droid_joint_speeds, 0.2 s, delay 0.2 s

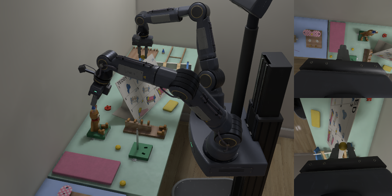R joints 40 14 16 83 -22 76 -99, 407 -472 271, 0 1 -100, 98 -21 0, 26. L joints -9 37 20 60 -34 74 12, 616 102 352, 33 -9 -94, -26 -96 0, 0. Torso joints 460. Base. Camera 412 1288 1191, -1 -82 -57, -100 2 0

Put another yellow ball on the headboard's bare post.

[0.21, 0.56, -0.08, -0.69, 0.00, 0.02, -0.48, 1.00, 0.00, 0.00, 0.00, 0.00, 0.00, 0.00, 0.00, 1.00, 0.000, 0.000, 0.000, 0.00]
